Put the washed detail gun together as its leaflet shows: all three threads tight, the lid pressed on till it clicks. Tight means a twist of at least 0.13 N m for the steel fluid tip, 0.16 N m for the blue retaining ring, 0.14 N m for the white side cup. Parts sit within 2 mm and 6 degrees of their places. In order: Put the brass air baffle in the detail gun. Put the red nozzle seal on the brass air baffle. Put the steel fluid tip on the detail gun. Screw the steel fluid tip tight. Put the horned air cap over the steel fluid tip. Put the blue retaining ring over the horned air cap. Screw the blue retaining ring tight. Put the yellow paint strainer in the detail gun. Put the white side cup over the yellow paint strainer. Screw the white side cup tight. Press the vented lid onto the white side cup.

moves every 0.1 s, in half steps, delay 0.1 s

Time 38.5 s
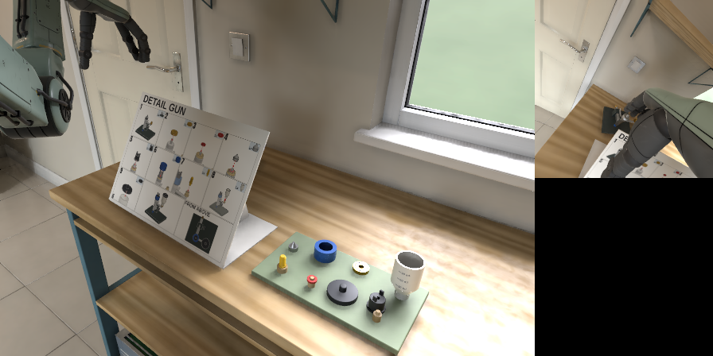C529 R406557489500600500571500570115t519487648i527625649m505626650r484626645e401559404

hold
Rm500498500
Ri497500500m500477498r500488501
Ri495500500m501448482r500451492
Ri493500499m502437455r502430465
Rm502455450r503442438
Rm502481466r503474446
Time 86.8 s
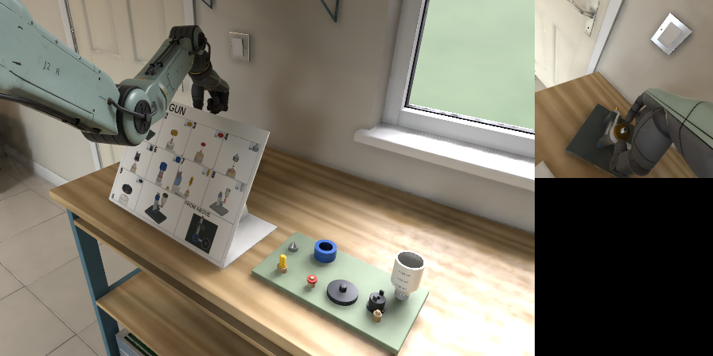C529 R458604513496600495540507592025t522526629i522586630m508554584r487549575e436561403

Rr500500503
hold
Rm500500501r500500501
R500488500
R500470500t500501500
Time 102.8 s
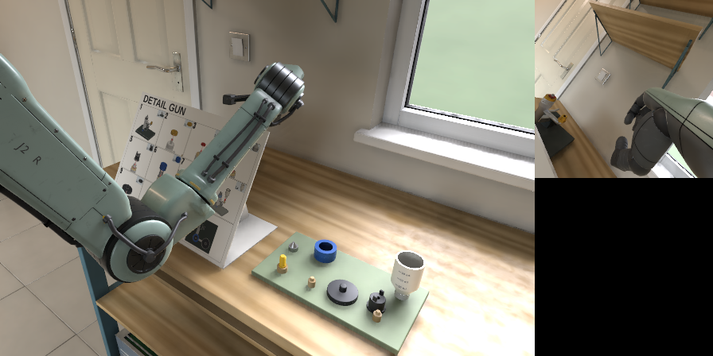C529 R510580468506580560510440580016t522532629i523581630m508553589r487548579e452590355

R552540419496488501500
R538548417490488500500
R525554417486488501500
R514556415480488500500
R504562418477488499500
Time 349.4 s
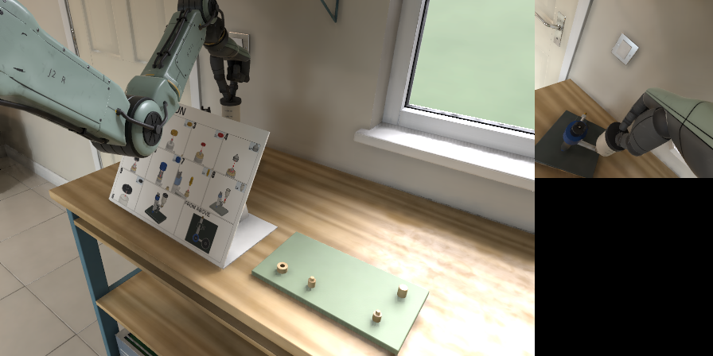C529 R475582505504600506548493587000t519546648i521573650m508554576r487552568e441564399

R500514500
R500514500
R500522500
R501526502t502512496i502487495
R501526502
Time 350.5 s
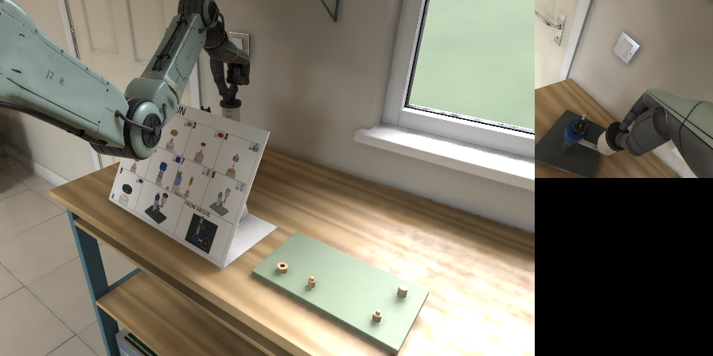C529 R475583505503600506548493587000t519547648i521573649m508554576r487552568e441565399

R501494502
Rt502513496i502488497
hold
hold
R500496500
hold
R500500500t502515495i502488496
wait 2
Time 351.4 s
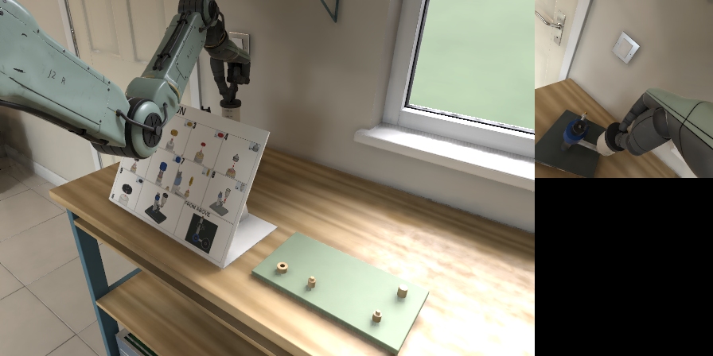C529 R475583505504600506548493587000t519546648i522572650m508554576r487552568e441565399

hold
R500500500
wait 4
Rt501507498i501494498
Rt500499500i500501500
hold
hold
Rt500499500i500501500
hold
Rt500494500i499505500m500500501r500499501
Rt501489500i499506500m500499506r500498505
Rt501489500i499504500m500499505r500499506
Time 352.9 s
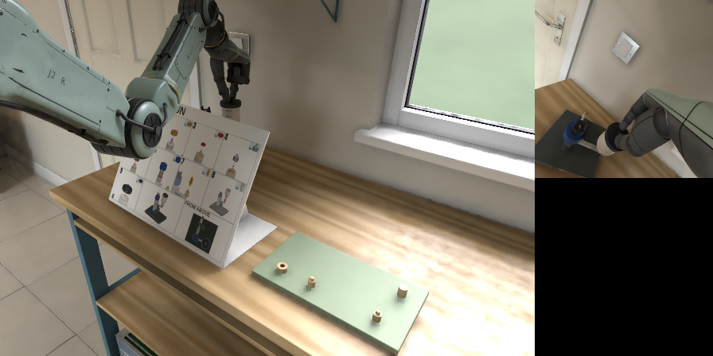C529 R475583505504600506548493587006t519541648i521577650m508554576r487551568e441565399

Rt500491500m500499508r500499507
Rt500494500i500499500m500500505r500499506
Rt500500501m500501505r500498505
Rt500502500m500500503r500499503
Rt500503500m500500503
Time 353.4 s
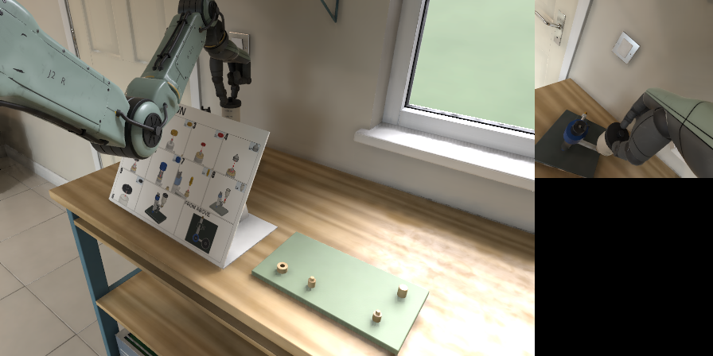C529 R475583505504600506548493587017t520530649i521580650m508553585r487549578e441565399

Rr500500501
R500488500501500502500m500500502
R500468500502502503500t500499500i500501500
R501454492509506506500t500495500i499505500
R497450480517510513500t500492500i499508500
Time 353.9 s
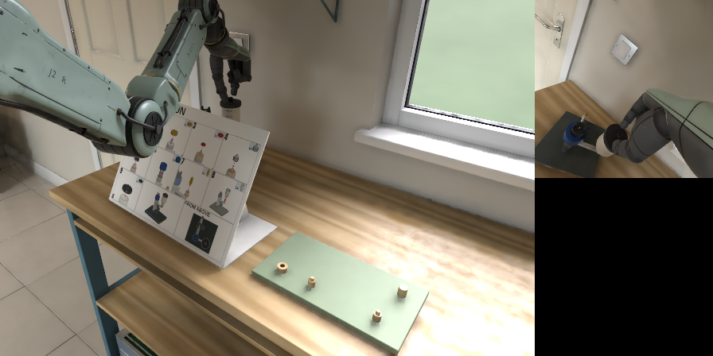C529 R475580505503600506549493587014t520533649i521580650m508553589r487548580e442564399

R495452466523514518500t500490500i499510500
R492454459524514519500
R490460453524514519500
R489464451525514517500
R488470450526512515500
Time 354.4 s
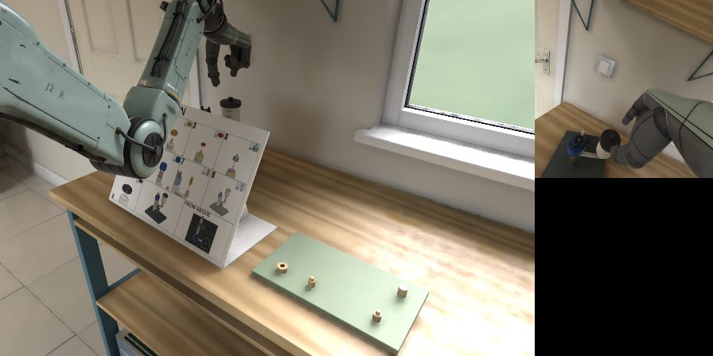C529 R473566496489595530562482576031t519522649i520591650m508553589r487548580e442574389

R488476450526512515500
R490484453528512514500
R490492460527510513500
R491498472523508511500
R495502484518506507500
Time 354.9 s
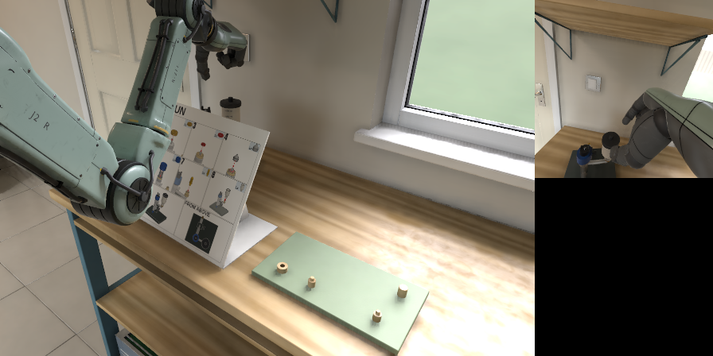C529 R469560485483582555572472563031t520522649i520591650m508553589r487548580e439586374

R498504491511504504500
hold
hold
hold
R500500500
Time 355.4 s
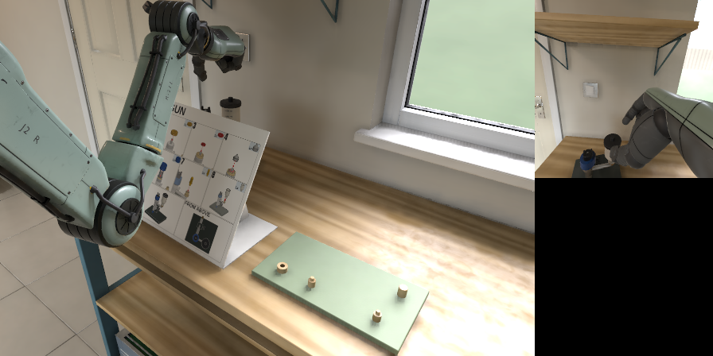C529 R469560483482578561575470560031t520522649i520591650m508553589r487548580e438588371

hold
hold
hold
hold
hold
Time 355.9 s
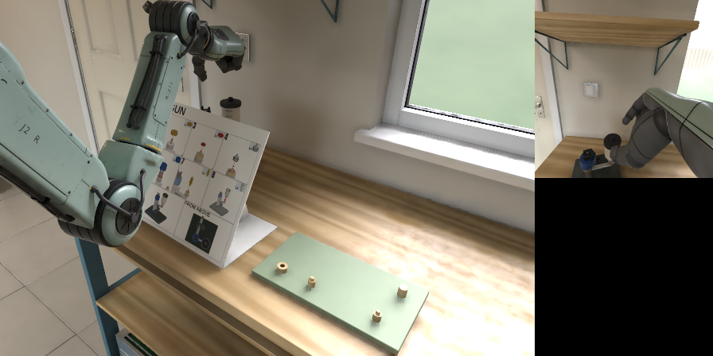C529 R469560483482578561575470560031t520522649i520591650m508553589r487548580e438588371

hold
hold
hold
hold
hold
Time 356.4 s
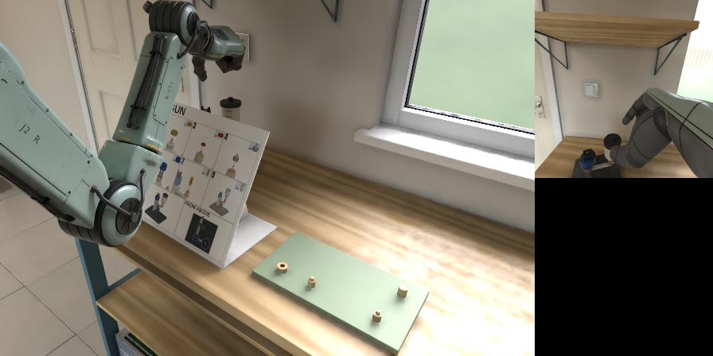C529 R469560483482578561575470560031t520522649i520591650m508553589r487548580e438588371

done
